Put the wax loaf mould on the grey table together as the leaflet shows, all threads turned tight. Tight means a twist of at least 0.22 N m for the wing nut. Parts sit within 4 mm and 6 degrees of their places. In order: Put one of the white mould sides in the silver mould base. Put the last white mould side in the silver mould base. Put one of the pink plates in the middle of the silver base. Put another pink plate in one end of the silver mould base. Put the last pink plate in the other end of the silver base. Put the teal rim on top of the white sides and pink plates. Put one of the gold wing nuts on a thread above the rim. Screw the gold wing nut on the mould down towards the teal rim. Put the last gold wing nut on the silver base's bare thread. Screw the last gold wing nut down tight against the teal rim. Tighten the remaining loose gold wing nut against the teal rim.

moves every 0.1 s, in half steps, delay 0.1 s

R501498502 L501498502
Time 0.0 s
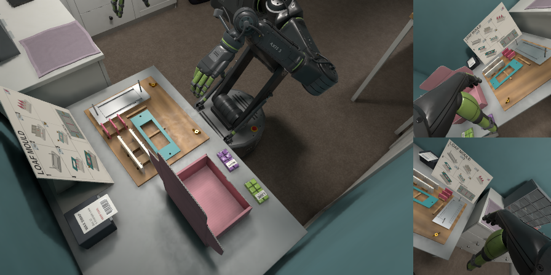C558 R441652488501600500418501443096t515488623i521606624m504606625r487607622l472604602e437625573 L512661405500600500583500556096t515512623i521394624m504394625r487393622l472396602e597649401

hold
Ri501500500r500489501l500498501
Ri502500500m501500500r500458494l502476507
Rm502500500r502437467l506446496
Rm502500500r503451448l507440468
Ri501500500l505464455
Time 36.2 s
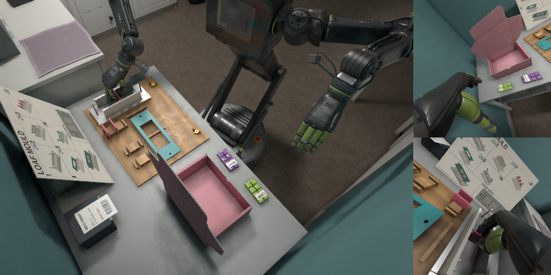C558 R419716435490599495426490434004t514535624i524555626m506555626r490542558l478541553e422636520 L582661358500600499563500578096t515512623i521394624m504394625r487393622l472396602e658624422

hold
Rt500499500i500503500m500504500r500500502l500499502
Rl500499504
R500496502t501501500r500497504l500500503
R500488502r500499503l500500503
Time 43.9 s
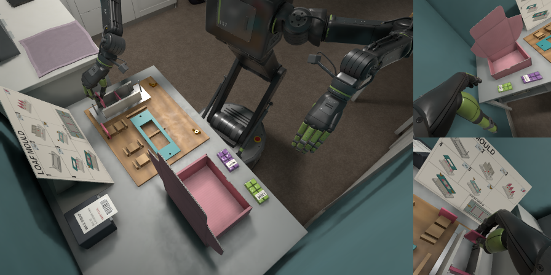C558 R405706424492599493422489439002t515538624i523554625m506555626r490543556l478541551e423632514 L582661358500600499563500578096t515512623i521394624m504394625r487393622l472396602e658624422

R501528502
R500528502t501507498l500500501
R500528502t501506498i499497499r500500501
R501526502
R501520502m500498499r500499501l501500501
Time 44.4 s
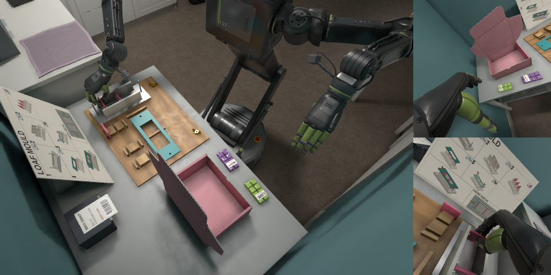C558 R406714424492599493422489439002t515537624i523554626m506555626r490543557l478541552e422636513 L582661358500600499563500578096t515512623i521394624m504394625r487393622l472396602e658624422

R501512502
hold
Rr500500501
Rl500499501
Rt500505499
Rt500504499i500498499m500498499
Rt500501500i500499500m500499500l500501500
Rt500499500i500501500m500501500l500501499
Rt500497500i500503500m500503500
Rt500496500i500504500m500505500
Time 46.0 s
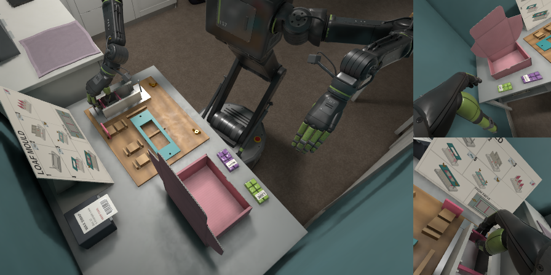C558 R406716424492599493422489439011t514533624i524559626m506561626r490542558l478541552e422637513 L582661358500600499563500578096t515512623i521394624m504394625r487393622l472396602e658624422

R500458502r500500502l501498503
R502448499m500501500r500500502l500499503
R505456489m500499500r500500502l501498503
R507474471r500500502l501498503
R514490444500498502500l501499503
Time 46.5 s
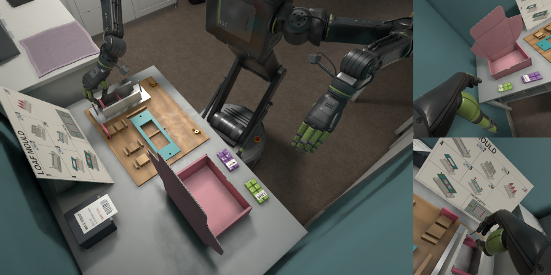C558 R406706422492599493422489439015t514532624i524562626m506562626r490542561l479539556e423632511 L582661358500600499563500578096t515512623i521394624m504394625r487393622l472396602e658624422

R520500418r500500502e515498421
R523514407498498501500
R521526413r499500502l500500501
R517528436
R511522464500498502500r500499501
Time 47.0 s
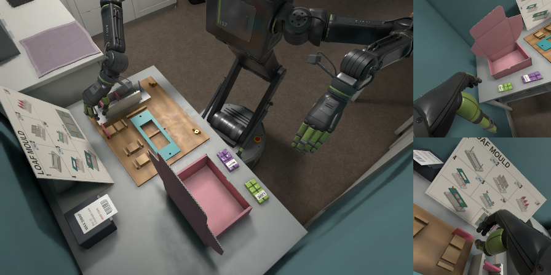C558 R411708402491599492423488438014t514532624i524562626m506562626r490542564l479539559e427634493 L582661358500600499563500578096t515512623i521394624m504394625r487393622l472396602e658624422

R503510486r500499501
R500502498
R500498502498500500500r500499501
hold
R499500504
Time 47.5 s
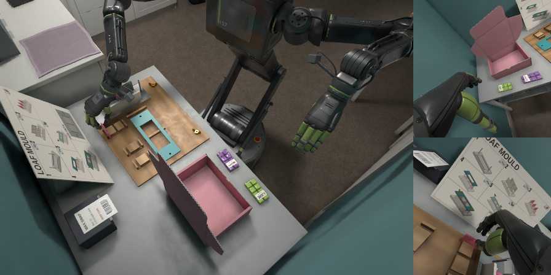C558 R413711396491599492423488437014t514532624i524562626m506562626r490541565l479538559e429637488 L582661358500600499563501578096t515512623i521394624m504394625r487393622l472396602e658624422

R499506504
R499514504
R498522501500500498500
R500528502e504512491
R500526502e504510493
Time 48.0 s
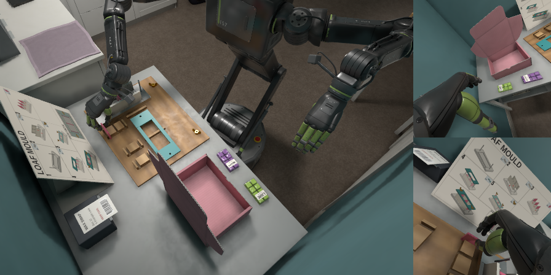C558 R412716396492599492423489437014t514532624i524562626m506562626r490540566l479538559e430639487 L583661358500600499563500578096t515512623i521394624m504394625r487393622l472396602e658624422

R500518502t501505500i500493499m500495499
R499510504
Ri500494500m500495500
Rt500504500i500495500m500496500
Rt500499500i500500499m500496500
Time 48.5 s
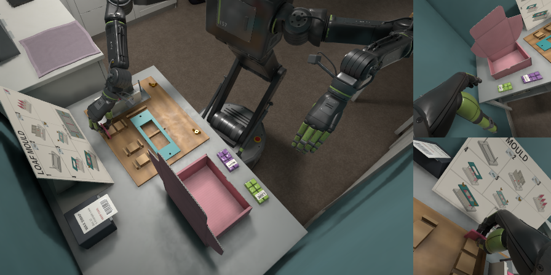C558 R412719397492599492423488437004t515537624i524556626m506557625r490540566l479538559e430641486 L582661358500600499563500578096t515512623i521394624m504394625r487393622l472396602e658624422

Ri500501499m500498500
Rt500507498i499496499m500499499l500501500
Rt501514496i499493499m500497498r500500497l500501498
R501498502t502517494i498491498m499494497l501500497
Ri498491497m499493497r500500497l501501497
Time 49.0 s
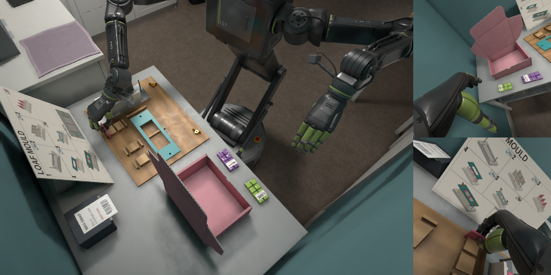C558 R412719397492599492423489437002t515538624i524554626m506555625r490540565l479539559e430641486 L582661358500600499563500578096t515512623i521394624m504394625r487393622l472396602e658624422

R500496502i498491496r500500497l501501498
R500488502r500500497l500500498
R500474502r500500497l500500498
R501450504500498500500
R502432507500494500500r500501497l500501498
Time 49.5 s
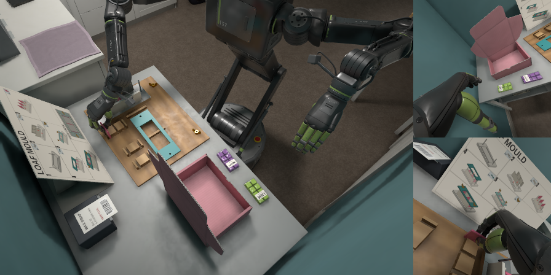C558 R412717396492599492423488437001t515538624i524554625m506555625r490540560l479540554e430640487 L582661358500600500563500578096t515512623i521394624m504394625r487393622l472396602e658624422

R505428514498480500500e488458532
R507440522500464500500e484460548
R510462533500446500500r500501499l500501498e482470568
R513482538500434500500e483482570
R513494538500438500500e489484553
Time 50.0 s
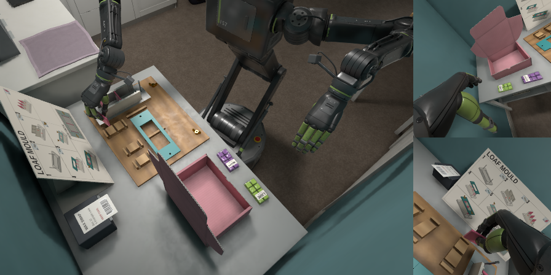C558 R415702402494599490447488416001t515538624i524554625m506555625r490541557l478541551e425630502 L582661358500600499563500578096t515512623i521394624m504394625r487393622l472396602e658624422

R511494529500446500500i498491497r500501499e495480536
R512498528500450500500e494498532
R510498527500452500500e489534538
R510500527500452500500e488560542
R508500529500452500500e491568537
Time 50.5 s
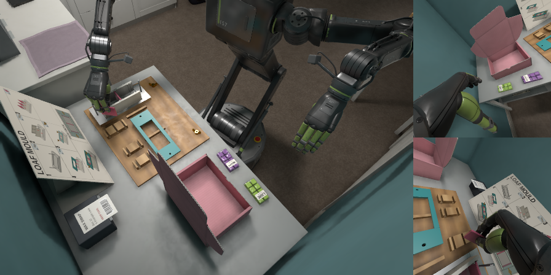C558 R418701408499599488488488401001t515538624i524553626m506555625r490542556l478542551e423630510 L583661358500600500563500578096t515512623i521394624m504394625r487393622l472396602e658624422

R510500533500446500500e495570528 Le500500500
R513496538500434500500e500562516
R516498543500424500500e502546499
R518498544498418500500e503524480
R519498542500418500500
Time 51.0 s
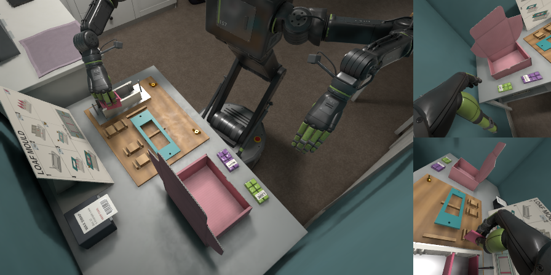C558 R421701417506599490542488410001t515538624i524553626m506555625r490542556l478542551e422646516 L582661358500600499563500578096t515512623i521394624m504394625r487393622l472396602e658624422

R519496542500418502500
R519498542500418502500
R518498544501418502500
R520498544502420500500i497490496r499501500e511496447
R519498542502420500500e511484445
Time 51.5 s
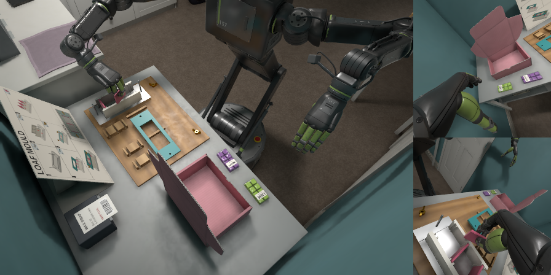C558 R426701429512599495592487463001t515538624i524553626m506555625r490542556l478542551e424650505 L582661358500600499563500578096t515512623i521394624m504394625r487393622l472396602e658624422

R519498542501418502500e512484451
R519498542501418502500e512492460
R517498541501422502500e509492469
R515498539501430502500e505484479
R513498532501442502500e504474484
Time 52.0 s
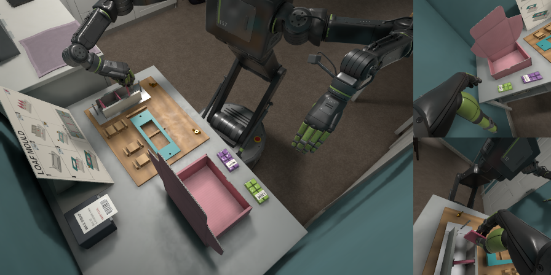C558 R431701441512599504591487541001t515538624i524553626m506555625r490543556l478542551e427646495 L582661358500600499563500578096t515512623i521394624m504394625r487393622l472396602e658624422

R509500523501460502500e503472488
R505500514501478502500e502476492
R502502507502492500500
hold
R500498502500500500500
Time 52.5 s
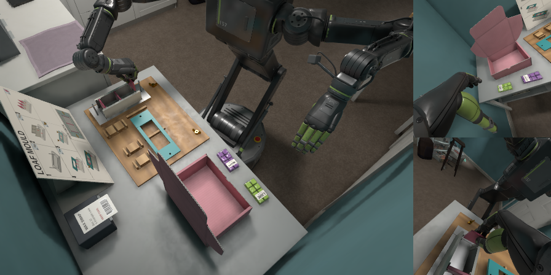C558 R433701445509599507577488562001t515538624i524553626m506555625r490543556l478542551e427642493 L583661358500600500563500578096t515512623i521394624m504394625r487393622l472396602e658624422

hold
R499500504
R499502504
R501504506500502502500
R501504506
R499504506
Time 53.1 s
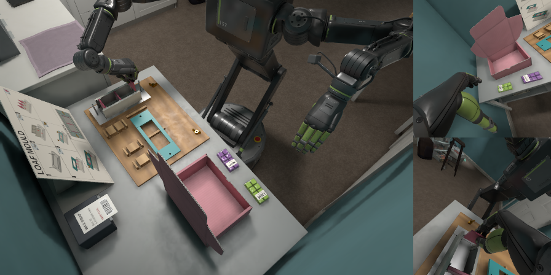C558 R433702445509599507578489562001t515538624i524553626m506555625r490543556l478542551e427642494 L582661358500600500563500578096t515512623i521394624m504394625r487393622l472396602e658624422

R499504504
R500504502500502500500
R500504502
R500502502500500500500
R500502502
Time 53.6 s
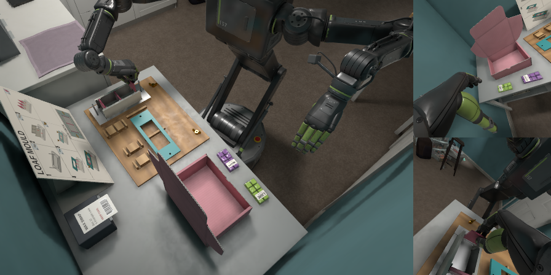C558 R433704445509599508578488561001t515538624i524553626m506555625r490543556l478542551e427643494 L582661358500600499563500578096t515512623i521394624m504394625r487393622l472396602e658624422

hold
hold
Rt502515495i497489495m500495497
hold
hold
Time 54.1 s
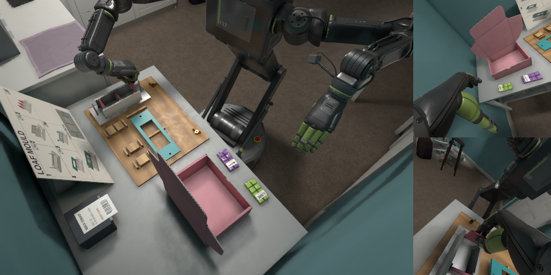C558 R433704445509599508578488561001t515537624i523552625m506554625r490543556l478542551e427643494 L582661358500600499563500578096t515512623i521394624m504394625r487393622l472396602e658624422

R501504502t502514495i498491496m500496498
R501510502t502511496i498492497m500497499
R501518502500500502500t502510497i499493497m500498499
R501524504t502508498i499494498m500499500
R501528504
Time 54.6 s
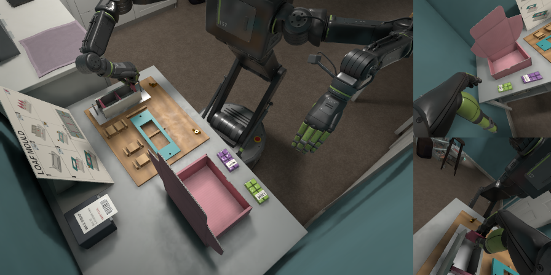C558 R433707445508599508578489561002t515537624i524553625m506555625r490543556l478542551e427644493 L582661358500600499563500578096t515512623i521394624m504394625r487393622l472396602e658624422

R500528502t501507498i498495498l500500501
R500528502
R500526502i499495498r500499501l501500501
R499520504t501506498
R499512504500502500500l501500501e501500494
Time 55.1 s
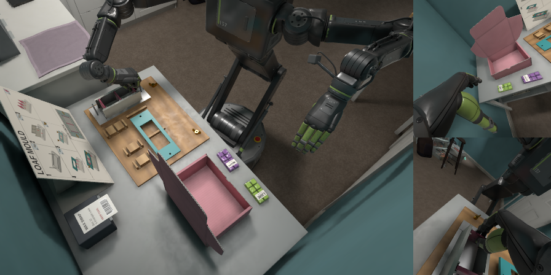C558 R433715445508599508578489561002t515537624i524553625m506555625r490542557l478541552e428649492 L582661358500600499563500578096t515512623i521394624m504394625r487393622l472396602e658624422

Rr500500501
hold
R499500504l500499501
hold
Rt501504499i499497499m500499500
Rt500501500i500499500l500501500
Rt500499500i500501500m500501500
Rt500497500i500503500m500503500
Rt500496500i500505500m500505500
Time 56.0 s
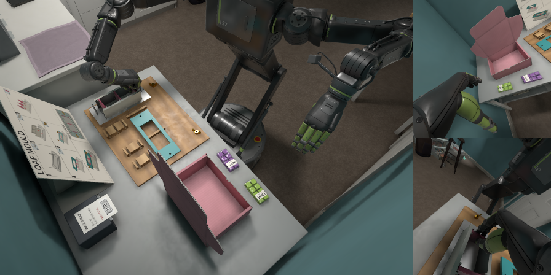C558 R433716445508599508579489560005t515535625i524555626m506556625r490542558l478541553e428648492 L583661358500600499563500578096t515512623i521394624m504394625r487393622l472396602e658624422

Rt500496500i500504500
Rt500499500m500504500
hold
hold
R500488502
R500476502m501502501
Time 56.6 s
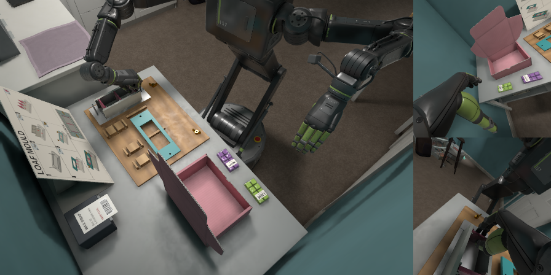C558 R433716445508599508579489560012t515532625i524559626m506560625r490542558l478542553e428648492 L582661358500600499563500578096t515512623i521394624m504394625r487393622l472396602e658624422

R501456502
R501442502t500495500i500507500m501507500r500499501l501499501
R500444502t500483500i500519500m500520499r500500503l500500502
R500458500498504500500t500475500i500525500m499525499r500501504l501498503
R504476491498516501500i500520500m499518500r500501503l501498503
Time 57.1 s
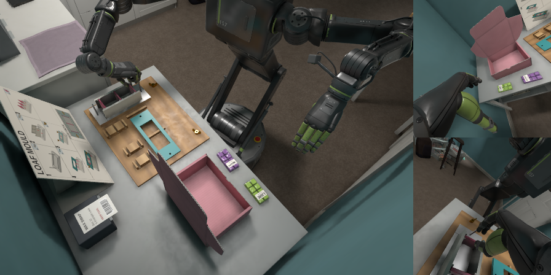C558 R433704445508599507579489560036t515522625i524572626m507575625r490542560l478541554e427643494 L583661358500600499563500578096t515512623i521394624m504394625r487393622l472396602e658624422

R509490481497530503500r500500502l500499502e497492503
R514498468496548507500r500500502l500500502e496492509
R519498457496562509500
R522498452495572511500r500499501l501500502
R522498450497576512500r500499501
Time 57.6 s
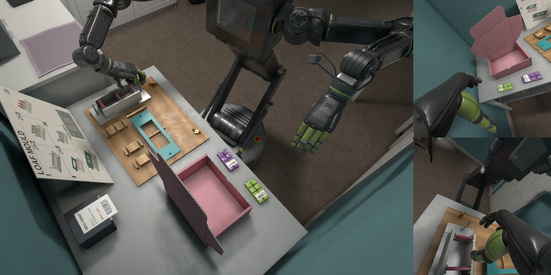C558 R437702437504600502597496524065t515507625i524587626m506588625r490543564l478539558e425642498 L582661358500600500563500578096t515512623i521394624m504394625r487393622l472396602e658624422

R523502448499576512500e493490521
R524508444499578512500r500499501l500500501e497484514
R524522444501578513500
R521538445503576513500r500499501
R520550451503568511500
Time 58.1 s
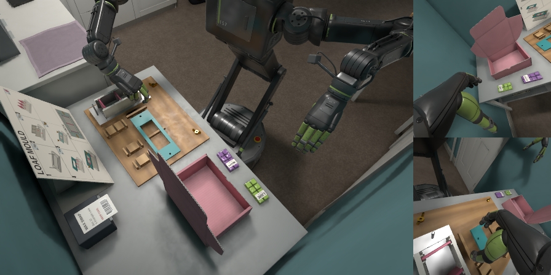C558 R442704423494600504592507461066t515506625i524587626m506588625r490541565l479539559e425639501 L583661358500600499563500578096t515512623i521394624m504394625r487393622l472396602e658624422

R519554457504558507500e509500473
R511544470503542505500e509496473
R506526483501524504500
R503510495500510502500
hold
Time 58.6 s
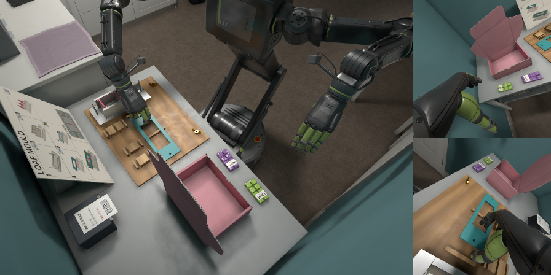C558 R446716413491599512564515425066t515506625i524587626m506588625r490540566l478539560e426639495 L582661358500600500563500578096t515512623i521394624m504394625r487393622l472396602e658624422

hold
hold
R500508502
R500516502500502502500
R501524502
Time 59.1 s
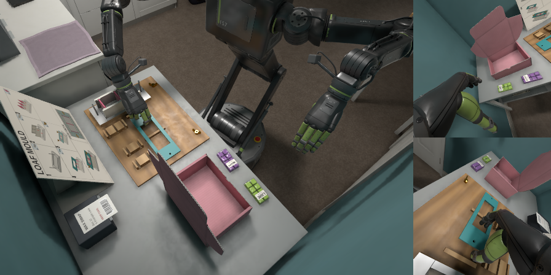C558 R446717413491599512563515424066t515506625i524587626m506588625r490540566l478539560e426640495 L583661358500600499563500578096t515512623i521394624m504394625r487393622l472396602e658624422

R501528502
R501526502
R500518502
R500510502
hold
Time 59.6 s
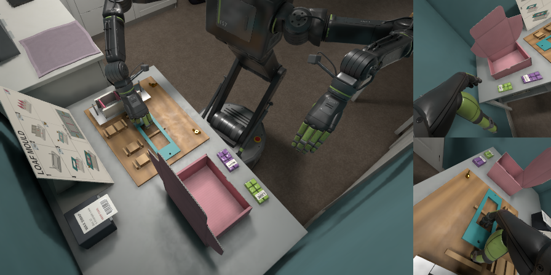C558 R446724413491599512562515423066t515506625i524587626m506588625r490540566l478539560e427644493 L582661358500600499563500578096t515512623i521394624m504394625r487393622l472396602e658624422

hold
Rt500505500i500495500m500494500
Rt500511500i500489500m500488500
Rt500511500i500489500m500488500
Rt500510500i500488500m500488500
Rt500499500i500499500m500499500
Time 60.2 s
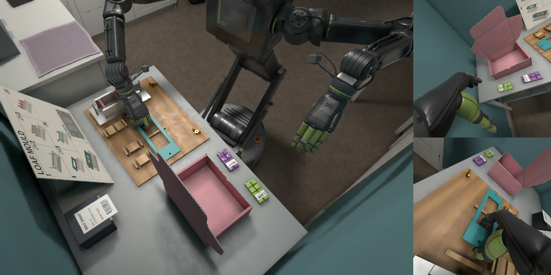C558 R446724413491599512562515423048t515514625i524577626m506577626r490540566l478539560e427644493 L582661358500600499563500578096t515512623i521394624m504394625r487393622l472396602e658624422

Rt501511498i499496499m500496498r500500499l501500499
Rt502524496i498491498m500492497r500500497l501500497
Rt502530493i498487497m500487496
Ri499486497r500500497l501500497
Rt502530493i499483497m499484496r500500497
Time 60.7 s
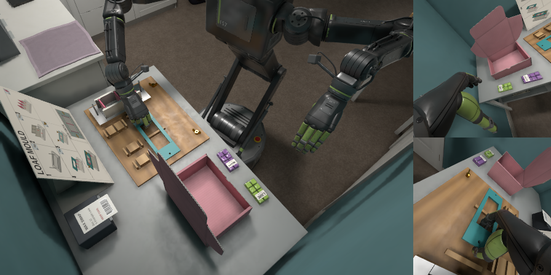C558 R446724413491599512562515423045t515516624i523576626m507577625r490540563l479539557e427644493 L582661358500600499563500578096t515512623i521394624m504394625r487393622l472396602e658624422

R501496502l500500498
R501488502r500500497l500500498
R500480502
R500468502r500501497l500501498
R500462502e497478505
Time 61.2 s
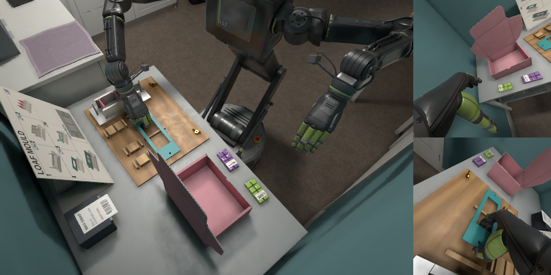C558 R446723413491599512562515423045t514516625i524576626m506576626r490540559l479539554e427643494 L582661358500600500563500578096t515512623i521394624m504394625r487393622l472396602e658624422

R500466502498500500500e500478502
R500474502r500501498l500501498
R501486504
hold
Rt503530492r499502499l500501500
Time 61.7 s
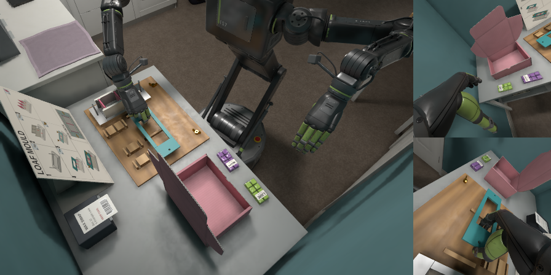C558 R446716413490599512562515423045t514516624i524576626m506576626r490542556l478541551e426638495 L583661358500600499563500578096t515512623i521394624m504394625r487393622l472396602e658624422

R500498502
R500496502
R498488508498508500500
R496476516498516500500
R493458527497530497500
R491444539497546497500
